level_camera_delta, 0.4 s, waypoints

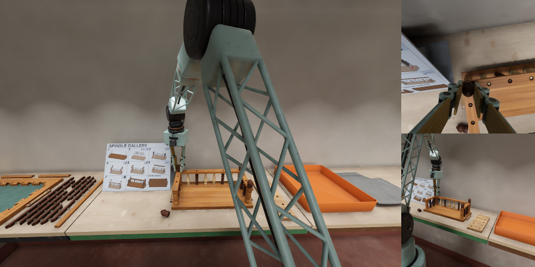R -136 479 706, 0 100 0, 97 0 -25, 27. Base. Head -21 20. Camera 1482, 0 34 94, 100 0 0

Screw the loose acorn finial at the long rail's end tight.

R500499501500577500473 B500500500
